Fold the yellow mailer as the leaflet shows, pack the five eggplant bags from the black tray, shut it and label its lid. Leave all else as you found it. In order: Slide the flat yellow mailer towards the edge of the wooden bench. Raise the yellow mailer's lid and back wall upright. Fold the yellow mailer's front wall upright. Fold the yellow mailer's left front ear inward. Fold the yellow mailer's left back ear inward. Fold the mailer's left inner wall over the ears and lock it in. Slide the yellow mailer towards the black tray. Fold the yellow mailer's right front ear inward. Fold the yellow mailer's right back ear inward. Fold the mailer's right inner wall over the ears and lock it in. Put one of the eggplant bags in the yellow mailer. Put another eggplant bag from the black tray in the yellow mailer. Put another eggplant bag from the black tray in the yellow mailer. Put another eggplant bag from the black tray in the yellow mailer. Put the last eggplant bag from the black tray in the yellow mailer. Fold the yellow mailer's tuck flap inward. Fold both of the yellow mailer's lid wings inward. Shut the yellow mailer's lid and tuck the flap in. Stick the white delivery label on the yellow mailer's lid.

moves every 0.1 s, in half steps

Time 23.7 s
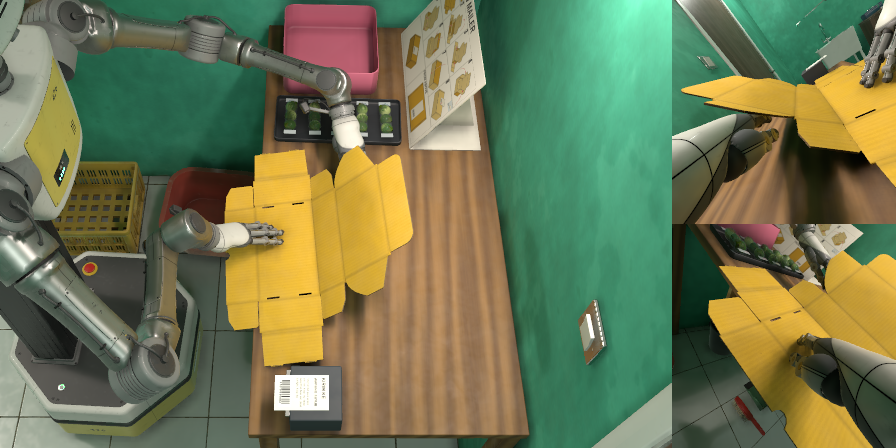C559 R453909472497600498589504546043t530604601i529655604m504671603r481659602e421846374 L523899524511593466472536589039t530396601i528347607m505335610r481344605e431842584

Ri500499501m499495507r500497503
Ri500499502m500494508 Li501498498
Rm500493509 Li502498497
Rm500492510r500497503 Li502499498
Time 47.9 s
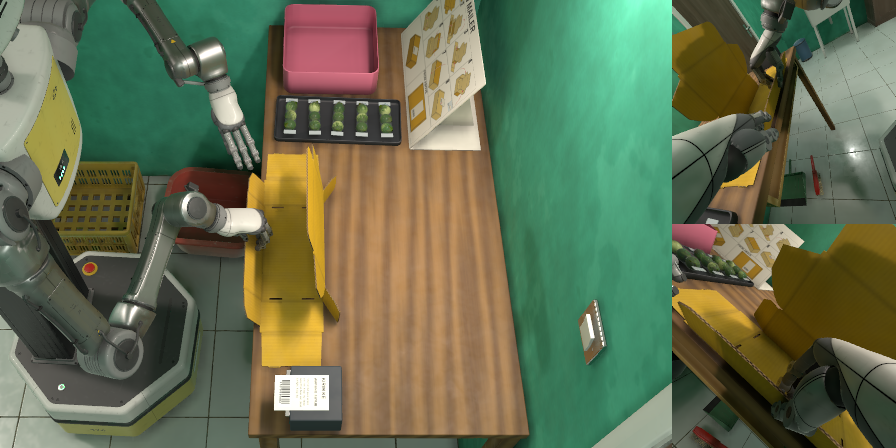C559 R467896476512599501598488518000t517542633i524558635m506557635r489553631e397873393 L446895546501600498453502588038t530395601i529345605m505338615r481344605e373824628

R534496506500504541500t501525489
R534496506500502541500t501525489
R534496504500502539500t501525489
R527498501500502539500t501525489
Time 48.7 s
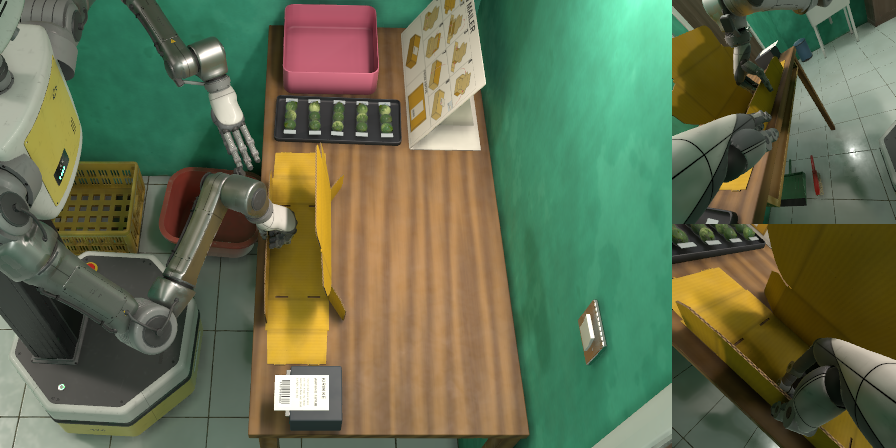C559 R475896477472596500595528516000t517541633i525557634m506556634r489552631e415866405 L446895546501600498453502588038t530395601i529345605m505338615r481344605e373824628

R495514497500500502500t501526488
Rt501526488
Rt501527488
Rt501527488 L500502494
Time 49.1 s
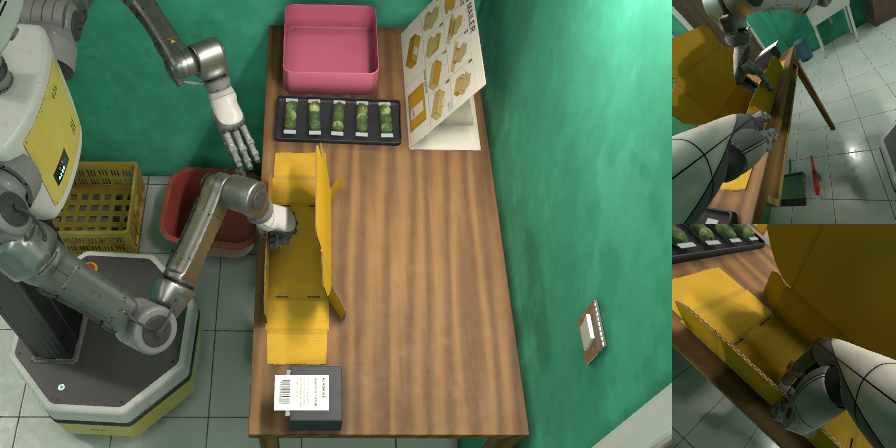C559 R475897477472596500595528516000t517541633i525557634m506555634r489552631e415866405 L446895546501600498453502588038t530395601i529345605m505338615r481344605e373824628

Rt501527488m500493496 L504524466
Rt501527488 L508548440
Rt501527488 L519554444502502500500
Rt501527488 L528544466
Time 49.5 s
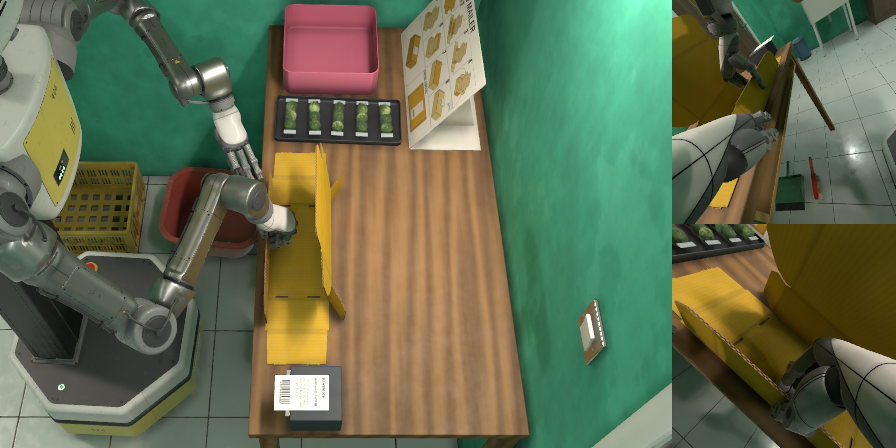C559 R475897477472596500595528516000t517541633i525557634m507556634r489552631e415866405 L448903538501600498453502588038t530395601i529345605m505338615r481344605e376837621

Rt501527488 L546522486500504500500
Rt501527488 L557506498500506498500
Rt501527488 L565494504500508498500
Rt501527488 L567492504500508500500r498500499
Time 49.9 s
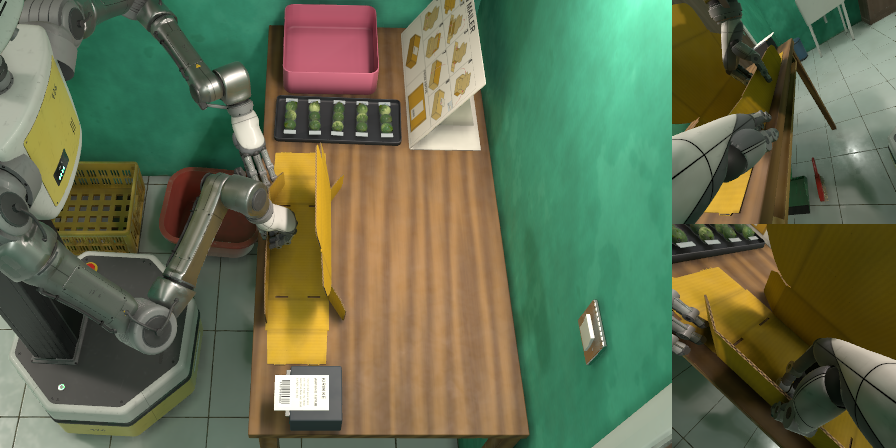C559 R475897477472596500595528516000t517541633i525557634m507556634r489552631e415866405 L459906537501600499457502590038t530395601i529345605m505338615r483344606e386838618

Rt501527488 L568490501500508500500
Rt501527488 L564492494500510500500r497499498
Rt501527488 L554494476500514500500
Rt501527488 L547496459500518500500
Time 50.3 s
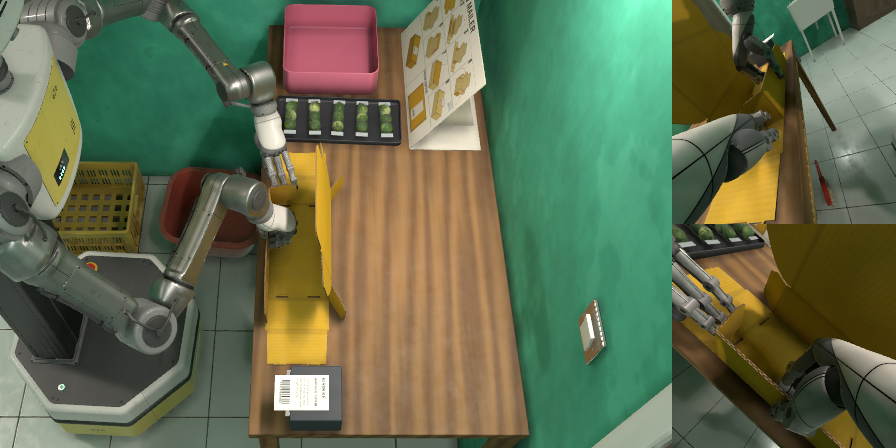C559 R475897477472596500595528516000t517541633i525557634m507555634r489552631e415866405 L473905535501600498466502594037t530395601i529345605m505339616r480344605e399836615

Rt501527488 L545500451500520500500m499495494r501500500
Rt501527488 L546502453500520500500m499495493
Rt501527488 L538504455500524500500m500496495
Rt501527488 L526504454500528500500i501499498
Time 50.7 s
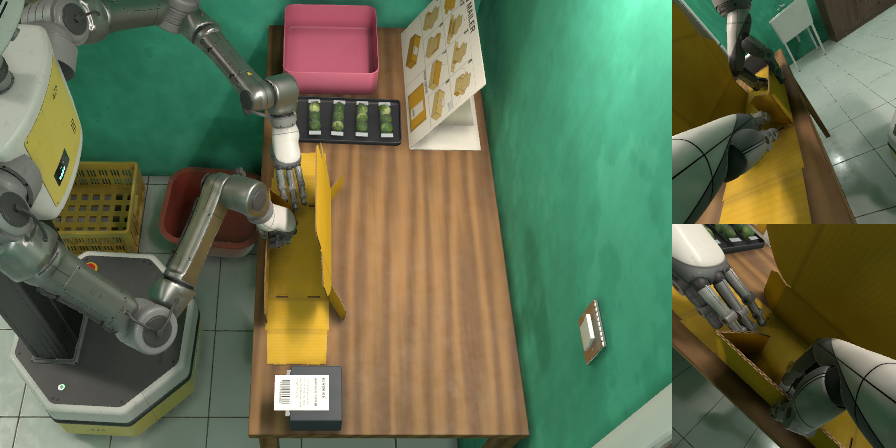C559 R475897477472596500595528516000t517541633i525557634m507555634r489552631e415866405 L482906526500600498482502598038t530395601i528346606m504337614r481344605e413837606

Rt500527488 L501502456500528498500i501498498m500496495
Rt500527488 L482498461500524498500
Rt500527489m499493497 L480498476500516500500i502499498
Rt500527488 Li502501500
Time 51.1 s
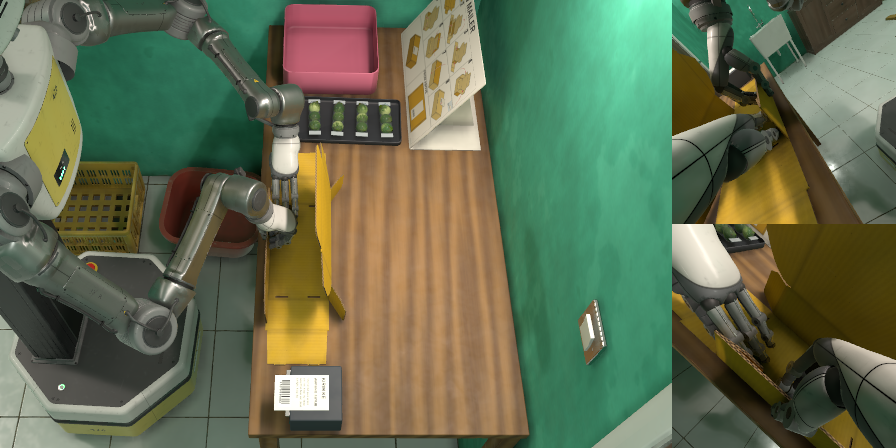C559 R475897477472596500595528516000t517541633i525557634m506555634r489552631e415866405 L480906519500600498497502600039t530395601i528345605m505336612r481344605e418838602

Rt500527488 Lm500498497
Rt500527488 Li501499498
Rt500527488 Li501500499
Rt500527488 Li501500500m500496496
Rt500527488
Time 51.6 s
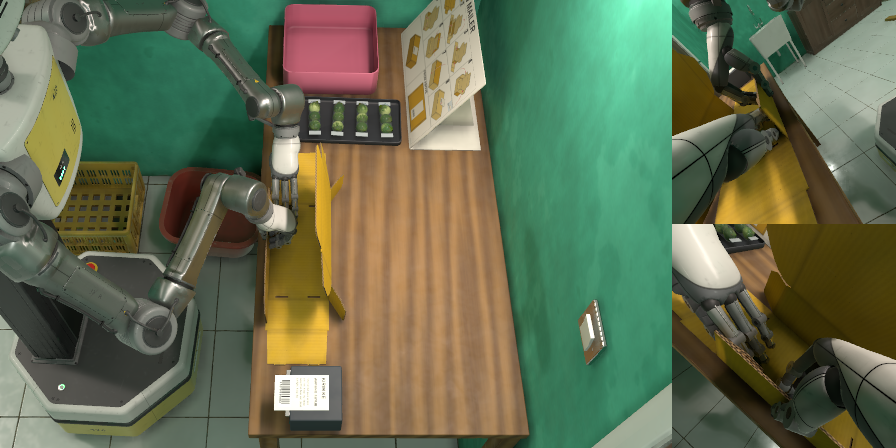C559 R475897477472596500595528516000t517541633i525557634m506555634r489552631e415866405 L480906519500600498496502600039t530395601i529345604m505335611r481344605e418838602

Rt500527488 Li501500500m500496495
Rt500527488 Li501500501m500500499
Rt500527488 Lm500501501
Rt500527488
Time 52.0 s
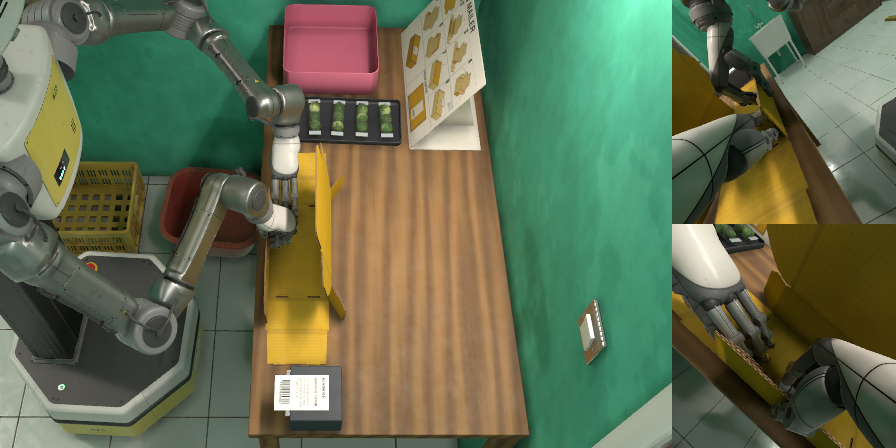C559 R475897477472596500595528516000t517541633i525557634m506555634r489552631e415866405 L480906519500600498496502600040t530395601i529345604m505334610r481344605e418838602

Rt500527488 Li501500500
Rt500527488 L502494500502498500500
Rt500527488 L523466509502490500500
Rt500527488 L543436522504484499500
Rt500527488 L539414540506484500500
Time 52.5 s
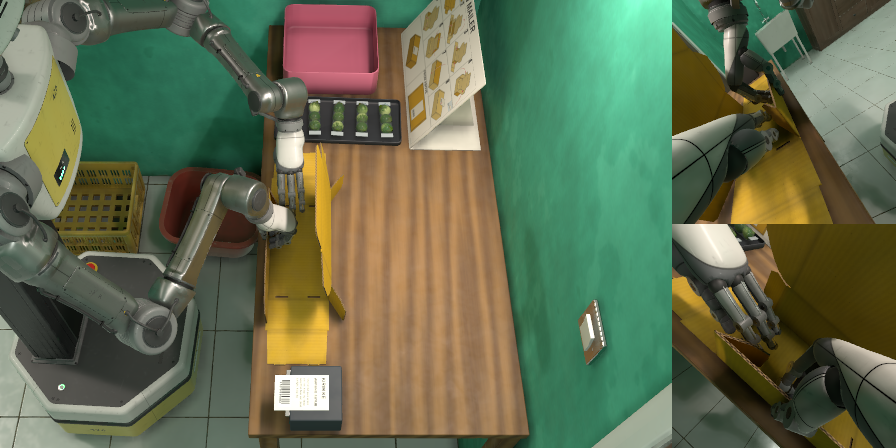C559 R475897477472596500595528516000t517541633i525557634m506555634r489552631e415866405 L485900522500600499490501600040t530395601i530345605m505334610r481344605e419835603

Rt500527488 L523412552508486500500i499500500
Rt500527488 L516432564511490501500
Rt500527488 L521462573511490501500
Rt500527488 L529500583511492501500
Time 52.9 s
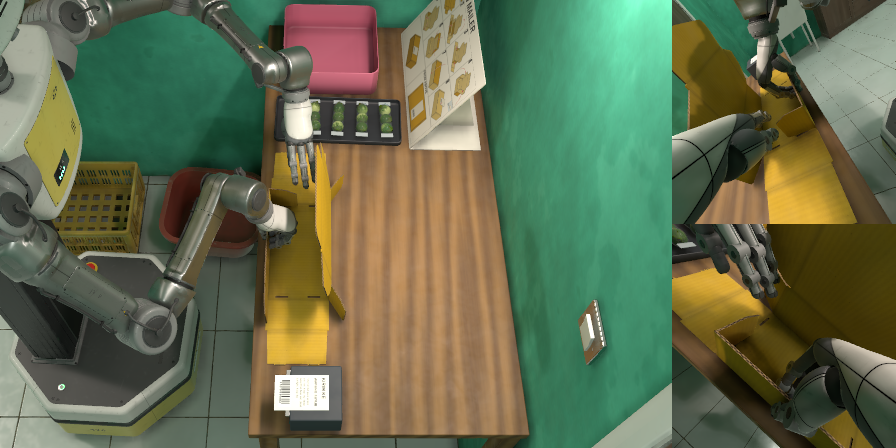C559 R475897477472596500595528516000t517541633i525557634m506555634r489552631e415866405 L489886535499600506482494598040t530395601i529345604m505334610r481344605e419825610

Rt500527488 L535528588509492502500
Rt500527488 L542542584507492502500
Rt500527488 L553542569506494500500
Rt500527488 L574536541
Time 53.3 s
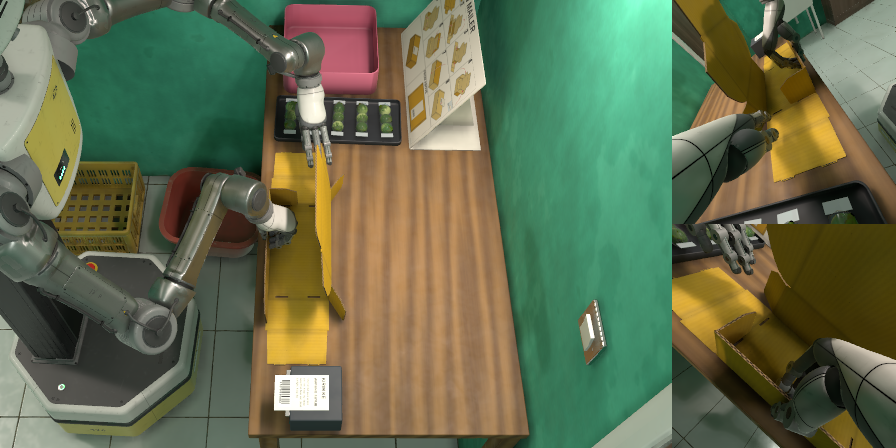C559 R475897477472596500595528516000t517541633i525557634m506555634r489552631e414866405 L498893553497599510477490597040t530395601i529345604m505334610r481344605e419824610

Rt500527488 L594532511502502500500
Rt500527488 L603528492500504500500
Rt500527488 L596528480500504498500
Rt500527488 L563522457
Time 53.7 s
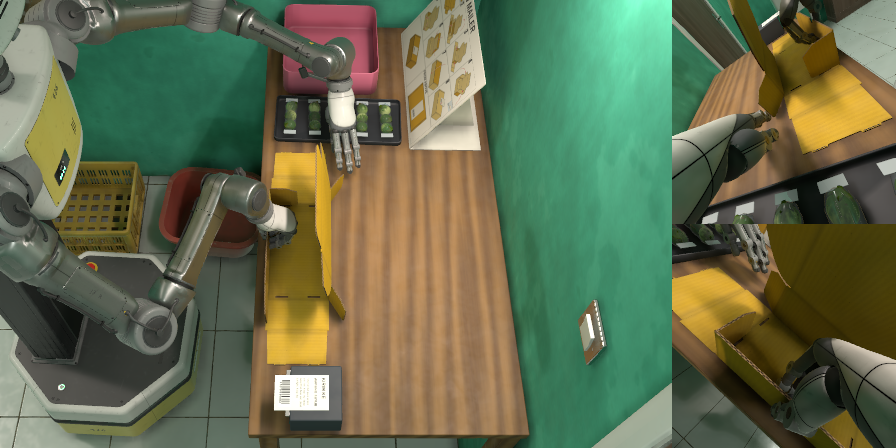C559 R475897477472596500595528516000t517541633i525557634m506555634r489552631e414866405 L517900554497600509478490597040t530395601i529345604m505334610r481344605e434827594

Rt500527488 L525516436499502496500
Rt499527488m500494497 L486510444
Rt499527488 L456508466
Rt499527488 L441502488500500498500
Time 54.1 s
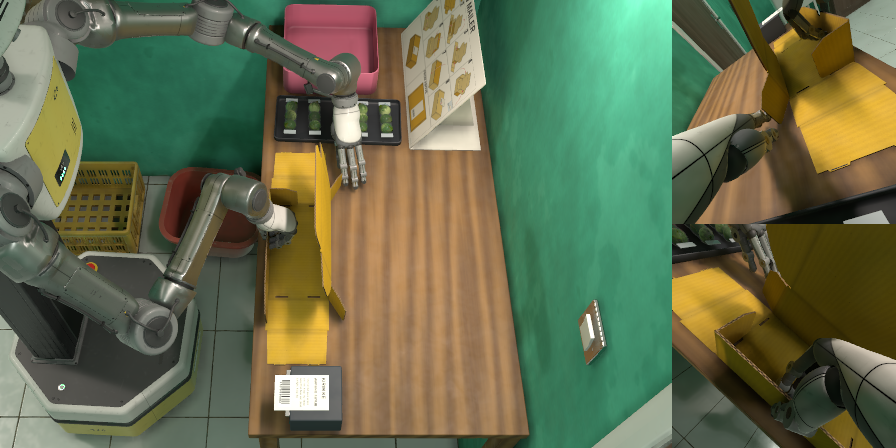C559 R475897477472596500595528516000t517541633i525557634m506555634r489552631e415866405 L517903544498600509479491597040t530395601i528345605m505334610r481344605e435831590

Rt499527488 L433500496i501500500
Rt499527488 L434498498
Rt499527488 L436500492498500500500
Rt499527488 L441500480496500501500
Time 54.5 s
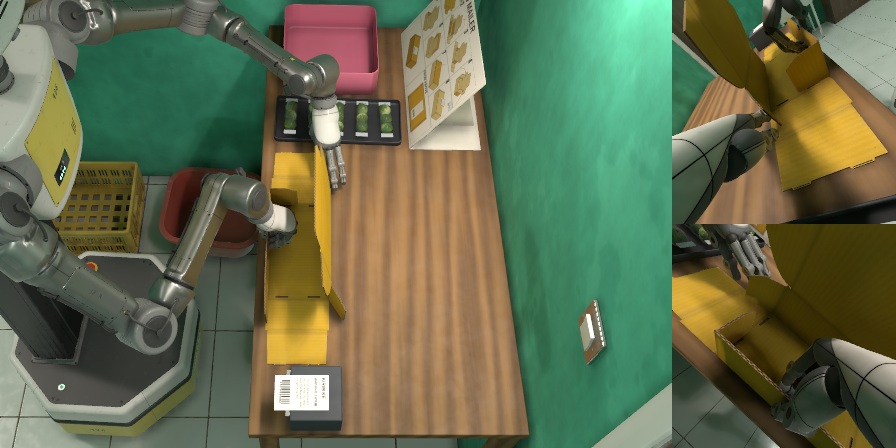C559 R475897477472596500595528516000t517541633i525557634m506555634r489552631e415866405 L504903543499600508479492597040t530395601i528345605m505334610r481344605e425832600

Rt499527488 L445502469494500500500e472506521
Rt499527488 L446500464492502500500i502500500
Rt499527488 L443498463492502500500i503500499
Rt499527488 L453496460494502500500i503499499
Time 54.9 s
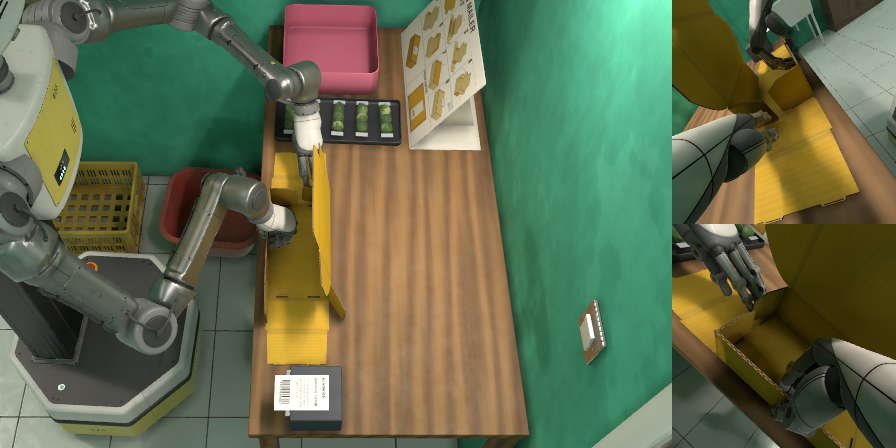C559 R475897477472596500595528516000t517541633i525557634m506555634r489552631e415866405 L493904536499600504479496598039t530395601i529346605m503335611r481344605e419834605

Rt499527488 L466498455496500499500i500500499
Rt499527488 L480502445i499500500m502499498
Rt499527488 L492504438500502500500
Rt499527488 L508504440500508500500
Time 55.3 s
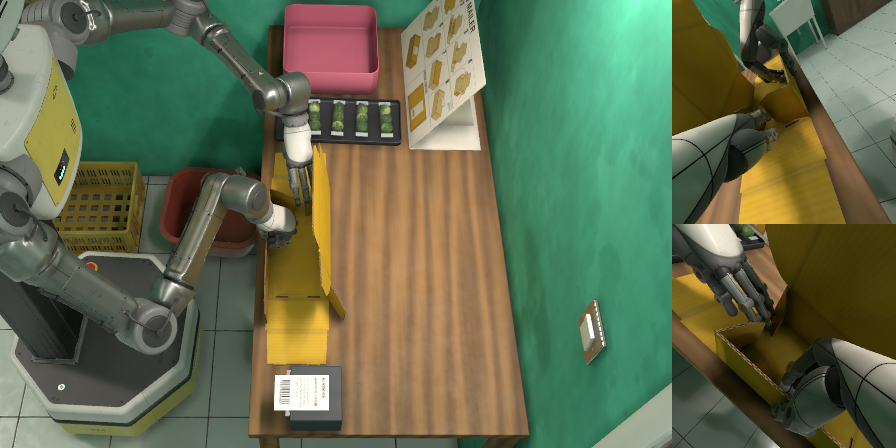C559 R475897477472596500595528516000t517541633i525557634m506555634r489552631e415866405 L489904526500600502479498598039t530395601i529345604m505335610r481345606e418837602

Rt499527488 L523504451500512500500
Rt499527488 L542502469500522500500
Rt499527488 L552500485500528500500m500500501r499499500
Rt499527488 L538498495500520500500
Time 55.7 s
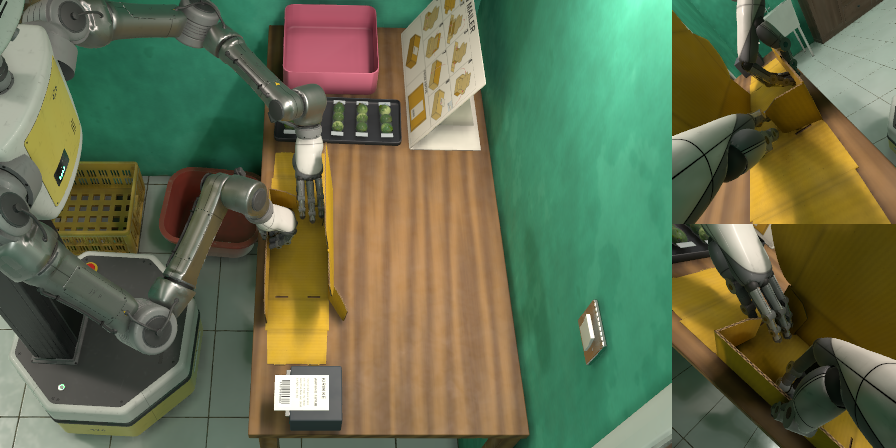C559 R475897477472596500595528516000t517541633i525557634m506555634r489552631e415866405 L496905519500600502493498600039t530395601i529345604m505334609r482344605e428837593

Rt499527488 L514498498500508500500
Rt499527488 Lr497499499
Rt499527488
Rt499527488 Lr497499498
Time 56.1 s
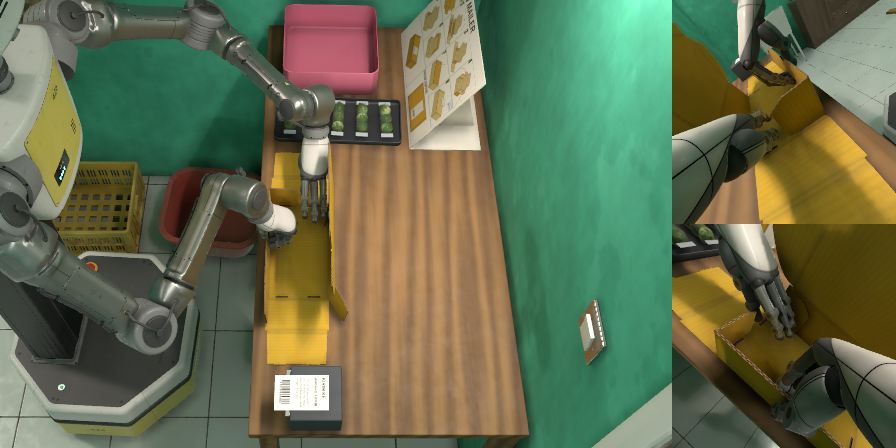C559 R475897477472596500595528516000t517541633i525557634m506555634r489552631e415866405 L498905519500600501497499600039t530395601i529345604m505334610r482344606e430836591

Rt499527488
Rt499527488 Lr496499498
Rt499527488 Lr496499499
Rt499527488
Rt499527488
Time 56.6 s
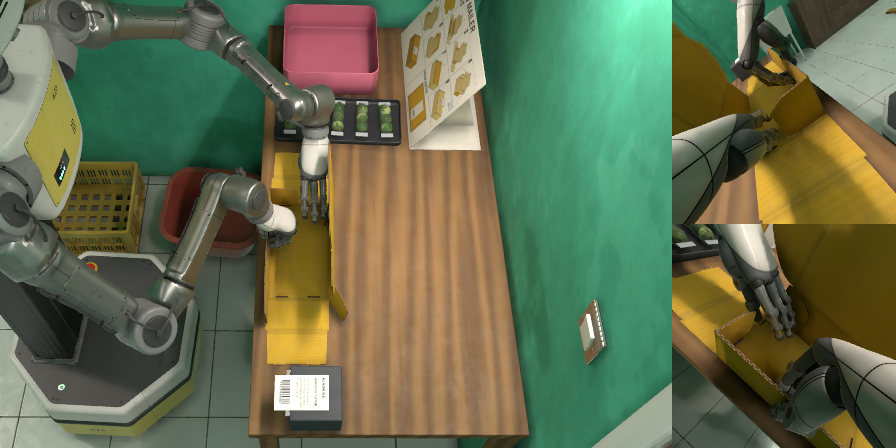C559 R475897477472596500595528516000t517541633i525557634m506555634r489552631e415866405 L498905519500600502497498600039t530395601i529345604m505334610r482344606e430836591

Rt499527488 L498494499r496499498
Rt499527488 L479466507500490500500r495499498
Rt499527488 L460436521500480500500
Rt499527488 L455418534496478499500
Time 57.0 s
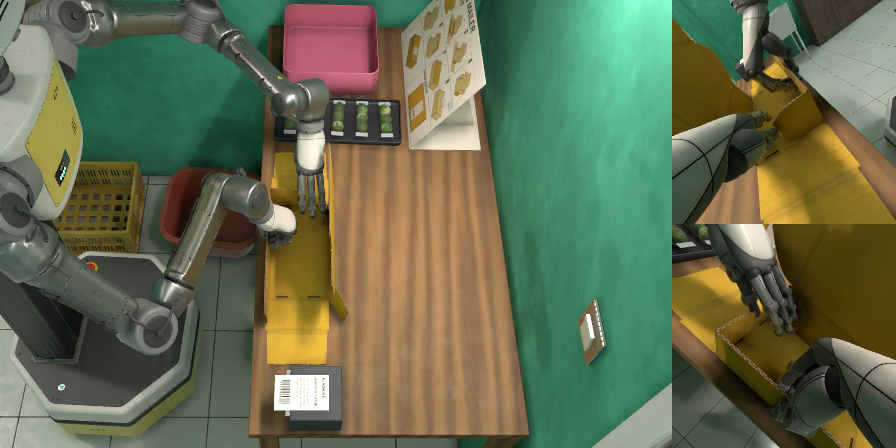C559 R475897477472596500595528516000t517541633i525557634m506555634r489552631e415866405 L495899521500600502491498600039t530395601i529345604m505334610r478343604e426834597

Rt499527488i497487494 L461416543494482500500r499500500
Rt499527488 L465428550496484501500r501500500
Rt499527488 L463442559498484500500r503501501
Rt499527488 L456462571498484500500r503501501
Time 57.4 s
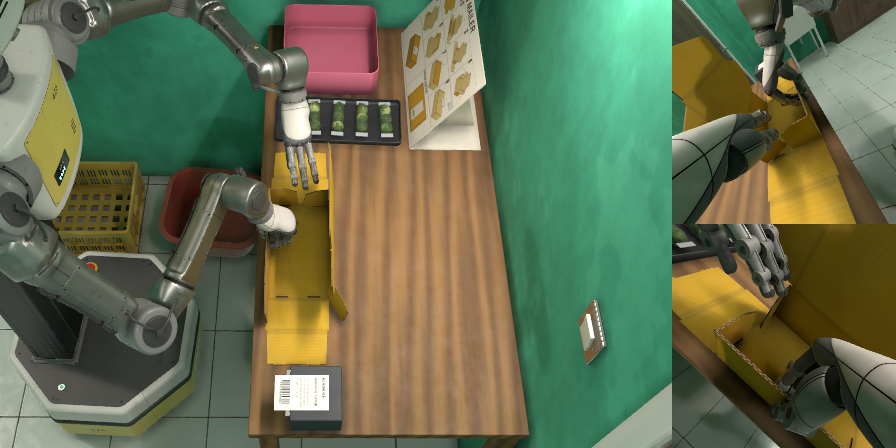C559 R475897477472596500595528516000t517541633i526557634m506555634r489552631e415866405 L487884531501600499478501598039t530395601i529345604m505334610r479343605e416826611

Rt499527488 L450480581500484502500r502500501
Rt499527488i496487494 L447490584500486502500r501500500
Rt499527488 L447492584502486501500
Rt499527488 L445490584502486501500
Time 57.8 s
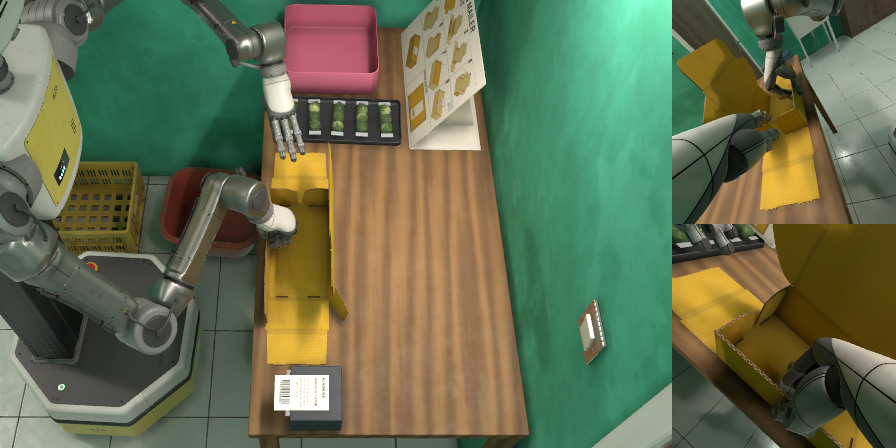C559 R475897477472596500595528516000t517541633i524557634m506555634r489552631e415866405 L476881548501600499468501595039t530395601i529345604m505334610r481344606e400817624

R493510498t498527488 L447492586502486501500
R495492495502500501500t498527488 L456504586503486503500
R495474495506500500500t498527488 L466520585503484503500
R497456495510500499500t498527488r500498499 L475534579505484503500
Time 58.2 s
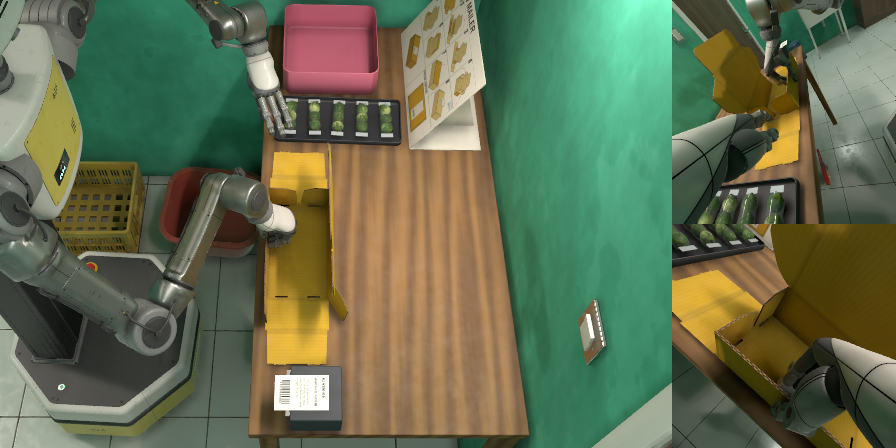C559 R475895477471596502595528516000t517542633i523557634m506556634r489552631e414866404 L467882566500600500458500591039t530395601i529345604m505334610r481344605e386806631

R498448492511500501500t498526488 L480546567507488502500
R498448492511500501500t498526488 L487566547507494504500
R499452494511500501500t498526488e512490491 L496580524509498504500
R499470496t498526488r500498499 L508564490507506502500
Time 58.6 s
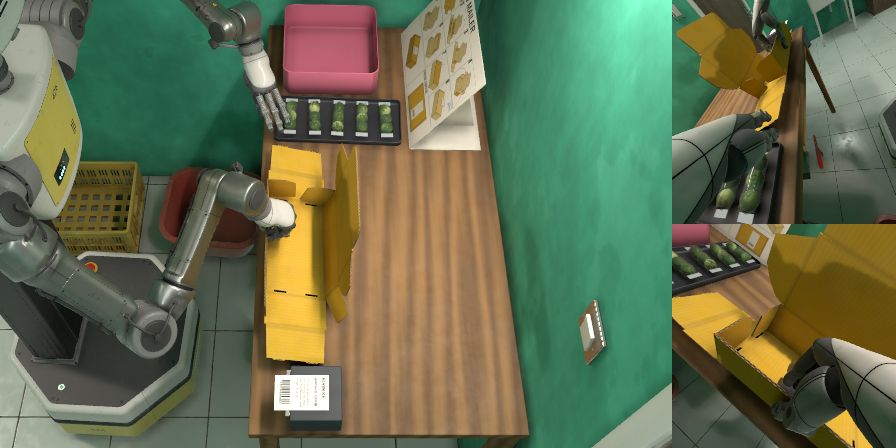C559 R475885477471595508595527518000t517542633i523557634m506556634r489552630e416864402 L464892576497600504453496588039t530395601i529345604m505334610r481344605e383809631

R499488496t497526488 L515538461504514501500
Rt497526488 L519520446502516500500
R498502499500500500500t497526488 L523514445500518498500
R496518501498500500500t497526488 L534492454495524497500m500499498
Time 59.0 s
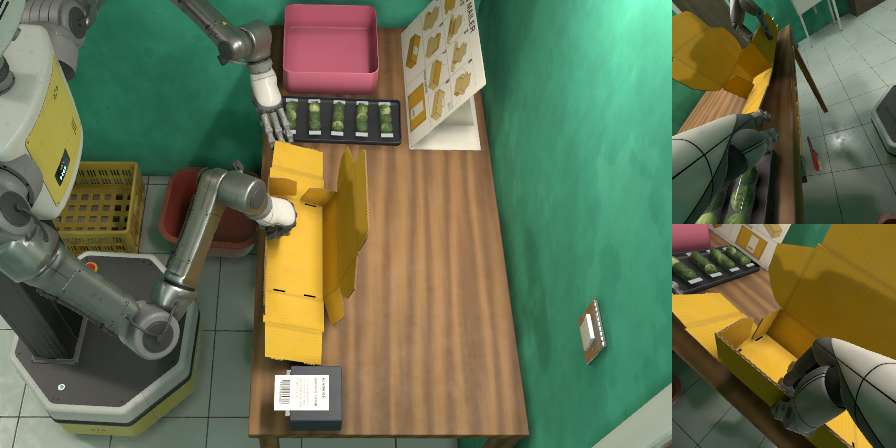C559 R475883476471595509594527519000t517542633i523557634m506555634r489551630e416864402 L468901569497600506461493592039t530395601i529345605m505335611r481344605e390819626

R497536503494500500500t497526488 L543466460488528495500
R497548503492500500500t497526488 L541448450480522495500m500500499
R499550502490500501500t497526488 L533448436476514494500
R497548503490500501500t497526488 L528454425476510494500
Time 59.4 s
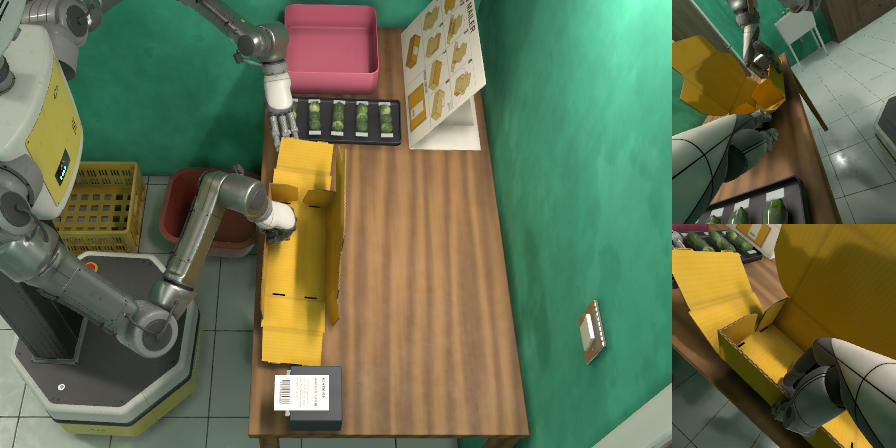C559 R475892477471596504595528517000t517542633i523558634m507556634r489551630e415865403 L477893557501600494477506597039t530395601i529345605m505336611r481344605e398821623

R497544503492500500500t497526489 L529464418476510496500m499500500e538526472
R498530500494500501500t497526489r500499500 L528474415476510496500
R498512500t496526488 L527478413477508498500
Rt496527488i499487494 L522478410479506497500
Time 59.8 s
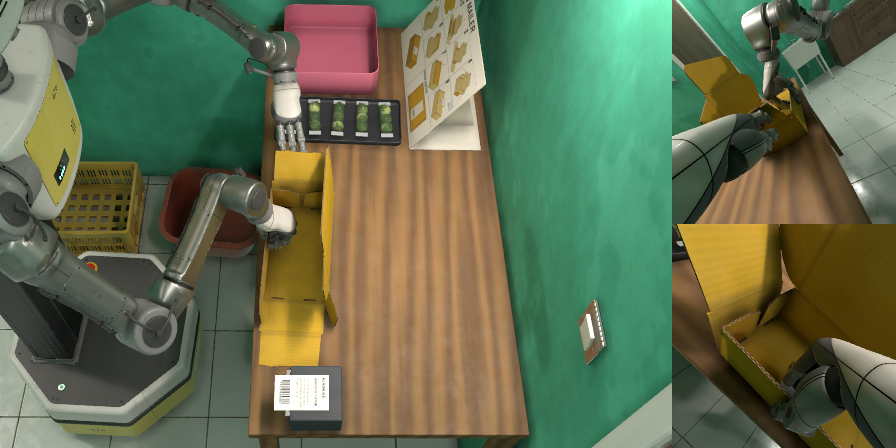C559 R475897477472596499595528515000t517541633i523557634m506555634r489550630e415865404 L483888541504598479484522596033t530395601i528350609m504342617r481344605e406827617

Rt503528487 L518472409483504498500i501497497
Rt503528487r500501500 L508480442i500498498m500495495
Rt503528487 L500492477i500499499m500496496
Rt503528488 Lm500496495
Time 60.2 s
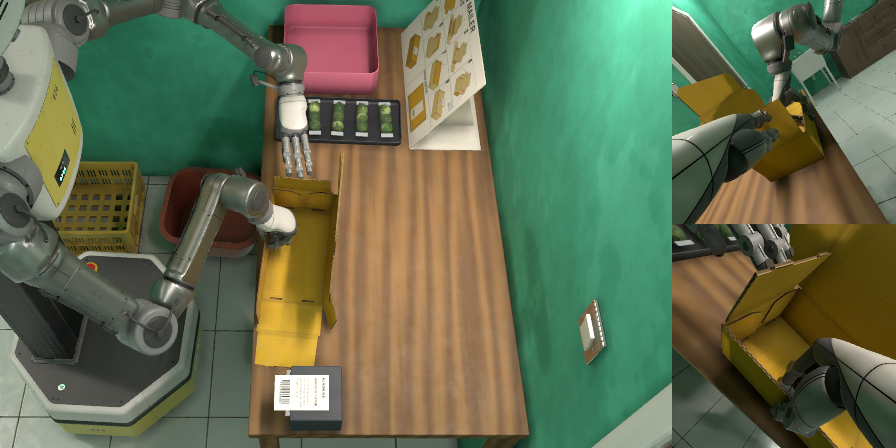C559 R475897477472596500595528515000t517541633i525557634m506555634r489551630e415866404 L486884528504596471486529595039t530395601i529345605m504335610r481344605e410831612

Rt503528488r500499500 Lm501496496
Rt503528488 L500498498500500498500
Rt503528487i497486494 L500498498m501502502
Rt503528487r500501500 Lt498510509i499505506m501505505r500500501
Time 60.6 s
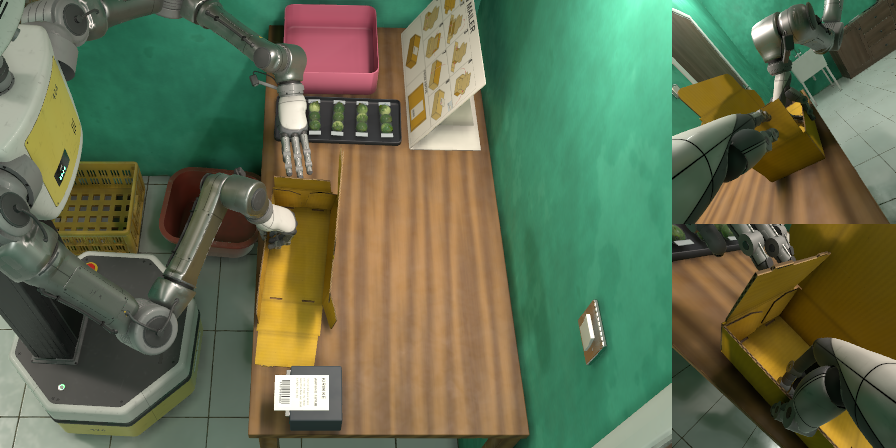C559 R475897477472596500595528515000t517541633i525557634m506555634r489550630e415866404 L486884528505596471486530595041t530395601i529345604m504332607r481344605e410831612

Rt504528487 Lt491540529i498518518m501513513r502506507
Rt504528488 Lt484577536i497528524m502527519r504513512
Rt504528488r500499500 Lt482599523i497535523m502540520r506527520
Rt504528488 Lt487576507m501535515r506529517
